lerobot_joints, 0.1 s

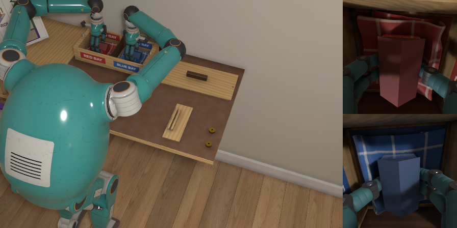R joints 112 44 -72 83 90 -91 -117, 567 -62 48, 0 -1 -100, -100 0 0, 41, tips 0 -29 145, 12 29 146, -12 29 147. L joints 115 53 -80 88 -85 85 61, 563 114 49, 0 0 -100, 100 1 0, 45, tips 0 31 145, 12 -31 147, -12 -31 147. Torso joints 360. Base. Camera -808 -679 1349, 63 19 -75, 33 -94 4
{"right_j1.pos": 111.9, "right_j2.pos": 43.9, "right_j3.pos": -72.5, "right_j4.pos": 82.7, "right_j5.pos": 89.7, "right_j6.pos": -90.9, "right_j7.pos": -116.7, "right_grip.pos": 32, "right_thumb_x.pos": 0.0, "right_thumb_y.pos": -28.7, "right_thumb_z.pos": 145.1, "right_index_x.pos": 11.5, "right_index_y.pos": 28.9, "right_index_z.pos": 146.3, "right_middle_x.pos": -11.5, "right_middle_y.pos": 28.9, "right_middle_z.pos": 146.6, "left_j1.pos": 114.7, "left_j2.pos": 53.3, "left_j3.pos": -79.7, "left_j4.pos": 88.4, "left_j5.pos": -84.8, "left_j6.pos": 85.3, "left_j7.pos": 60.6, "left_grip.pos": 35, "left_thumb_x.pos": 0.0, "left_thumb_y.pos": 30.8, "left_thumb_z.pos": 145.3, "left_index_x.pos": 11.5, "left_index_y.pos": -30.8, "left_index_z.pos": 146.8, "left_middle_x.pos": -11.5, "left_middle_y.pos": -30.9, "left_middle_z.pos": 146.8, "t1.pos": 360.1, "forward.pos": 0.0, "left.pos": 0.0, "turn_left.pos": 0.0}

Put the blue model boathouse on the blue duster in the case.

{"right_j1.pos": 111.1, "right_j2.pos": 43.7, "right_j3.pos": -72.7, "right_j4.pos": 82.7, "right_j5.pos": 89.1, "right_j6.pos": -90.1, "right_j7.pos": -116.7, "right_grip.pos": 20, "right_thumb_x.pos": 0.0, "right_thumb_y.pos": -12.4, "right_thumb_z.pos": 140.0, "right_index_x.pos": 11.5, "right_index_y.pos": 16.5, "right_index_z.pos": 143.1, "right_middle_x.pos": -11.5, "right_middle_y.pos": 15.0, "right_middle_z.pos": 143.6, "left_j1.pos": 113.9, "left_j2.pos": 53.0, "left_j3.pos": -80.0, "left_j4.pos": 88.4, "left_j5.pos": -85.5, "left_j6.pos": 84.4, "left_j7.pos": 60.7, "left_grip.pos": 24, "left_thumb_x.pos": 0.0, "left_thumb_y.pos": 13.9, "left_thumb_z.pos": 140.8, "left_index_x.pos": 11.5, "left_index_y.pos": -17.0, "left_index_z.pos": 143.8, "left_middle_x.pos": -11.5, "left_middle_y.pos": -17.1, "left_middle_z.pos": 143.8, "t1.pos": 360.2, "forward.pos": 0.0, "left.pos": -0.2, "turn_left.pos": 0.0}
